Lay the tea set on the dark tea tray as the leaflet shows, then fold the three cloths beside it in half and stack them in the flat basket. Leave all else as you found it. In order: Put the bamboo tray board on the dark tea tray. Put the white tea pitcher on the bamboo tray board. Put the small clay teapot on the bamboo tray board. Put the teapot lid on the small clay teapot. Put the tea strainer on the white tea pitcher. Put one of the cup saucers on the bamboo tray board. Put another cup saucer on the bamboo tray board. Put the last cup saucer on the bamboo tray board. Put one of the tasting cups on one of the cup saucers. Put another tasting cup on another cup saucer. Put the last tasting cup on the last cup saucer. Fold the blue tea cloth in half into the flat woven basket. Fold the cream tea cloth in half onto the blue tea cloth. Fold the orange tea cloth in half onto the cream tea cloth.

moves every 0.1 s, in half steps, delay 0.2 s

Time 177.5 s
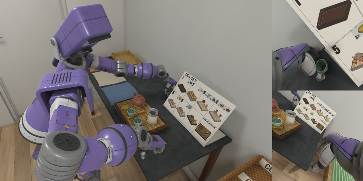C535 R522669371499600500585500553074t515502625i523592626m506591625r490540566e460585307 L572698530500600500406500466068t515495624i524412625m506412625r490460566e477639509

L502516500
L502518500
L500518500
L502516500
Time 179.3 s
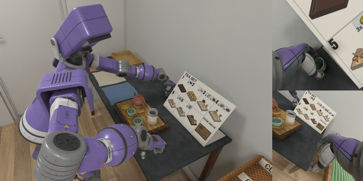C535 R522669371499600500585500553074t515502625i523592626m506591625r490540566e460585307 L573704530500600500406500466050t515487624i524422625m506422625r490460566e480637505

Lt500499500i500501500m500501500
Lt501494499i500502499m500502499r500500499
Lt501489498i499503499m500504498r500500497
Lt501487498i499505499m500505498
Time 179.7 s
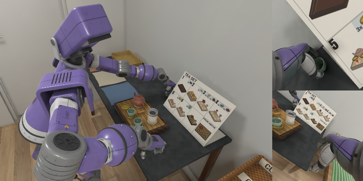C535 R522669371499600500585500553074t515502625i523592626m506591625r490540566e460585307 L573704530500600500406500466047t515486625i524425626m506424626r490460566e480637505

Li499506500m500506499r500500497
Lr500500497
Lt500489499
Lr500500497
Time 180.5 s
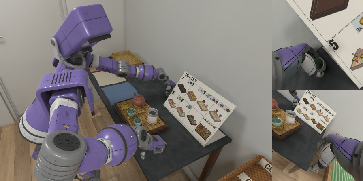C535 R522669371499600500585500553074t515502625i523592626m506591625r490540566e460585307 L573703530500600500406500466045t515484624i523425626m506425625r490460559e480637505

L486450503500506500500r500499498
L468446506500508500500
L449452511498512500500
L431472513498514500500r500499499e425528562
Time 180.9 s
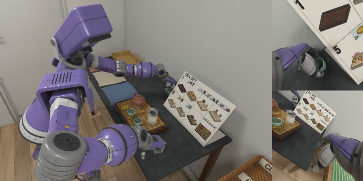C535 R522669371499600500585500553074t515502625i523592626m506591625r490540566e460585307 L571694531500600500405500469045t515485624i524425626m506425625r490458557e475640510

L419486516498516500500e415526563
L416492517498516500500e415518554
L418490516498516500500
L417492515500516500500
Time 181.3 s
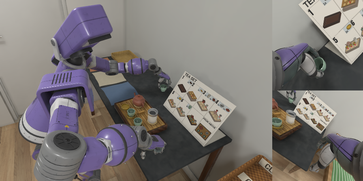C535 R522669371499600500585500553074t515502625i523592626m506591625r490540566e460585307 L555689534500600500402500479045t515485624i524425626m506425625r490457556e460646523

L418492516500516502500
L418492516499516502500
L417492513498518500500
L417494506498520500500
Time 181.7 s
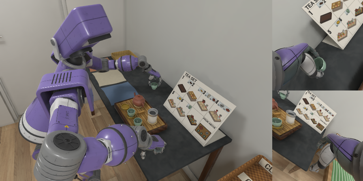C535 R522669371499600500585500553074t515502625i523592626m506591625r490540566e460585307 L538687537500600501400500491045t515485624i524425626m506425625r490457556e442647533

L418494500498522500500
L418494492498524500500
L421496483498526500500
L424498476499528502500
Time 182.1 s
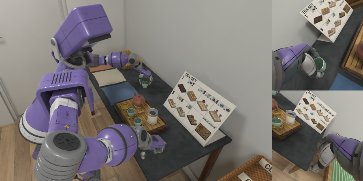C535 R522669371499600500585500553074t515502625i523592626m506591625r490540566e460585307 L520685538500600500400500506045t515485624i524425626m506425625r490457556e423642541

L427500473499528502500t502488499
L429500470500528500500
L433500469500528500500
L435500469498528500500e459444508
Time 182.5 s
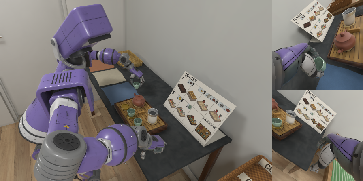C535 R522669371499600500585500553074t515502625i523592626m506591625r490540566e460585307 L503685533500600500404500526045t515485624i524425626m506425625r490457556e408632546

L435500469498528500500e453484493
L433500469498528500500e443520479
L433500469499528502500
L434500467500528502500
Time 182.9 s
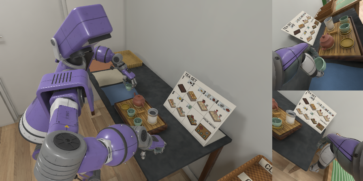C535 R522669371499600500585501553074t515502625i523592626m506591625r490540566e460585307 L489685526500600500411500546045t516484625i524425626m506425625r490457556e398622548

L444500458500528500500
L463500443498528500500
L485500430499526502500
L508500426500520502500
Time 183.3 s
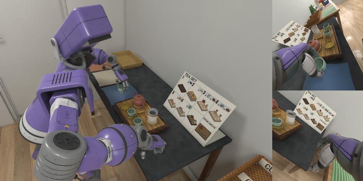C535 R522669371499600500585500553074t515502625i523592626m506591625r490540566e460585307 L476685517500600500423501564045t516484625i524425626m506425625r490457556e386628542

L523500428500514500500
L526500440500510500500e565470529
L526500448500508500500e550512510
L530500447498508499500e538564488
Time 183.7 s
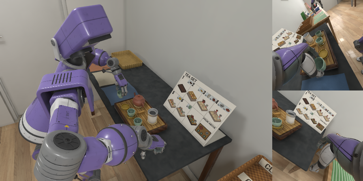C535 R522669371499600500585501553074t515502625i523592626m506591625r490540566e460585307 L477685502499600500433499574045t516484625i524425626m506425625r490457556e394623546

L534500438498508499500
L531506441500508500500
L524514457500508500500
L515522476t500488498i499506499
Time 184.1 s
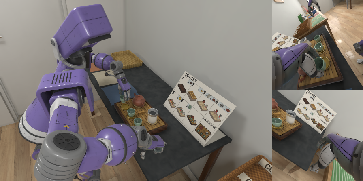C535 R522669371499600500585501553074t515502625i523592626m506591625r490540566e460585307 L484686488499600500438499579045t516484625i524425626m506425625r490457556e407637544

L506522490
L500516498
hold
hold
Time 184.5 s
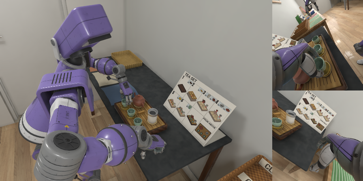C535 R522669371499600500585500553074t515502625i523592626m506591625r490540566e460585307 L486690485499600500440500580045t515484624i524425626m506425625r490457556e409643541

L500500500
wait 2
L500504500
L500506500
L500506500
L500506500500500498500
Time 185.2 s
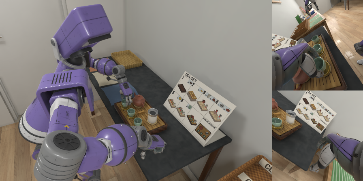C535 R522669371499600500585500553074t515502625i523592626m506591625r490540566e460585307 L486691485499600500440500580045t515484624i524425625m506425625r490457556e409643541

L500508500
L500508500
L500508500
L500508500
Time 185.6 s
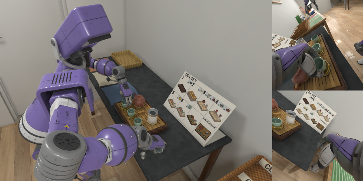C535 R522669371499600500585500553074t515502625i523592626m506591625r490540566e460585307 L486692485500600500440500580045t515484624i524425625m506425625r490457556e408643540

L500508500
L500500500
hold
L500500500
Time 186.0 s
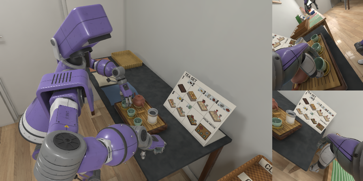C535 R522669371499600500585500553074t515502625i523592626m506591625r490540566e460585307 L486693485500600500440501580044t515485624i524425625m506425625r490457556e408644540

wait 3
Lt500491499i499504499m500504499
Lt500497500i500501500m500501500
Lt500501500i500499500m500499500
Lt500501500i500499500m500499500
Lt500502500i500498500m500498500
Lt500502500i500498500m500497500
Lt500506500i500493500m500493500r500501502
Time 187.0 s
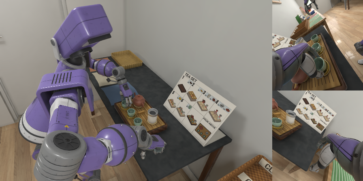C535 R522669371499600500585500553074t515502625i523592626m506591625r490540566e460585307 L486693485500600500440500580048t515487624i524423625m506423626r490457556e408644540

Lt500509500i500489500m500489500r500501505
Lt500507500r500501505
Lr500501505
Lr500501505
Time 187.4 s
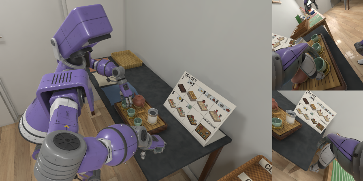C535 R522669371499600500585500553074t515502625i523592626m506591625r490540566e460585307 L486693485500600500440500580063t515493624i524415626m506415626r490458559e408644540

Lr500501505
hold
Lt500499500
hold
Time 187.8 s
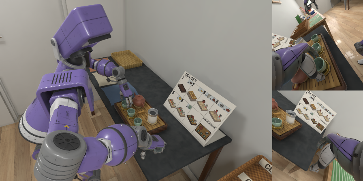C535 R522669371499600500585500553074t515502625i523592626m506591625r490540566e460585307 L486693485500600500440500580069t515495624i524412625m507411626r490459565e408644540

hold
L500498500
L500488500
L500472500
L500452502500498500500
L501440506502496500500
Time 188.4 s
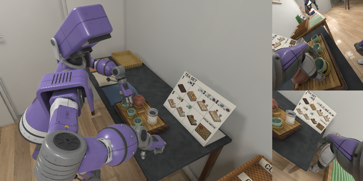C535 R522669371499600500585500553074t515502625i523592626m506591625r490540566e460585307 L486690485500600500439500580068t515495624i524412625m507411626r490459566e409643541

L500450516500486500500
L501470529500474500500
L500482535500470500500
L501488537500468500500
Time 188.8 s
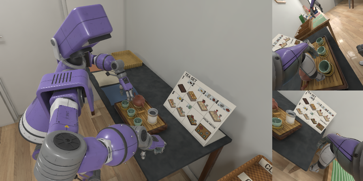C535 R522669371499600500585500553074t515502625i523592626m506591625r490540566e460585307 L486680487500600500433500575068t515495624i524412625m506411626r490459566e409638544

L500490535500468500500
L501490537500468500500
L499490537500468500500
L499492535500470500500e476494496
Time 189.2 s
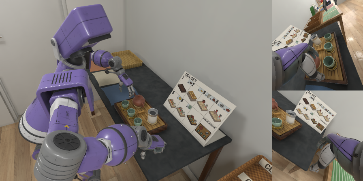C535 R522669371499600500585500553074t515502625i523592626m506591625r490540566e460585307 L486677496500600500416500554068t515495624i524412625m506411626r490459566e402628547

L500492533500470500500
L500492533500470502500
L501492529502476501500
L501494522502482500500
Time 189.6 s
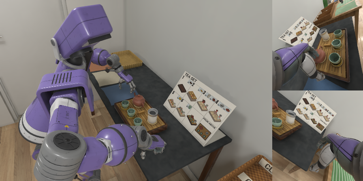C535 R522669371499600500585500553074t515502625i523592626m506591625r490540566e460585307 L486676503500600499407500536068t515495624i524412625m506411626r490459566e398628546

L500496515500486500500
L500498508500492500500
L501498504
L500500502
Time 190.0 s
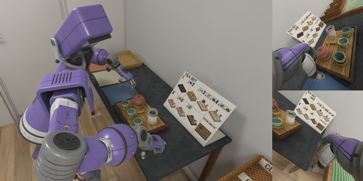C535 R522669371499600500585500553074t515502625i523592626m506591625r490540566e460585307 L486674507500600500403500523068t515495624i524412625m506411626r490459566e395630544

hold
L500500500500498500500
hold
hold
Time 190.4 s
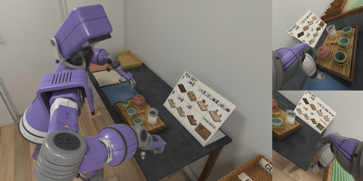C535 R522669371499600500585500553074t515502625i523592626m506591625r490540566e460585307 L487674507500600500403500522068t515495624i524412625m506411626r490459566e395630544

hold
B500502501
B500506504
B500512506
B501516509
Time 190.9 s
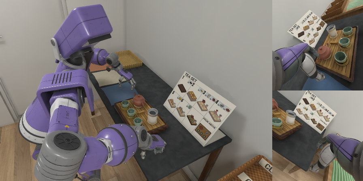C535 R522669372499600500585500553074t515502625i523592626m506591625r490540566e460585307 L486674508500600500402500522068t515495624i524412625m506411626r490459566e395630544

B501520511
B500524513
B500528515
B501531517
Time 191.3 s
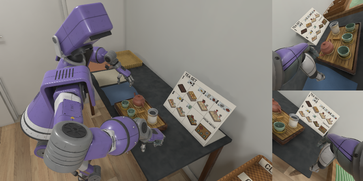C535 R522669382499600500583500555074t515502625i523592626m506591625r490540566e462585315 L483674517500600500402500519068t515495624i524412625m506411626r490459566e391630550

B501533519
B500535520
B500537521
B501537520
